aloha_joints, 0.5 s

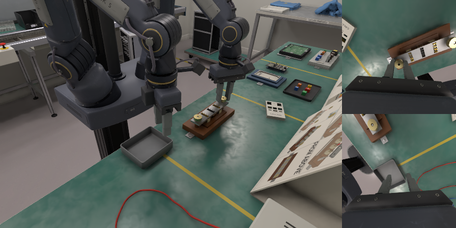R joints -20 23 -11 105 -18 57 134, 434 -175 114, 0 0 -100, 92 -40 0, 42. L joints -56 47 -58 106 24 50 143, 437 121 63, 0 0 -100, -48 -88 0, 23. Torso joints 496. Base. Camera 741 -479 461, -55 60 -59, 74 68 0
[-0.983, 0.813, -1.005, 1.844, 0.417, 0.881, 2.500, 0.21, -0.351, 0.402, -0.195, 1.826, -0.322, 1.002, 2.340, 0.38, 0.496, 0.000, 0.000, 0.000]

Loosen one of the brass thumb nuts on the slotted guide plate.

[-1.032, 0.876, -1.094, 1.844, 0.519, 0.912, 2.801, 0.32, -0.351, 0.403, -0.195, 1.825, -0.322, 1.002, 2.339, 0.38, 0.496, 0.000, 0.000, 0.000]
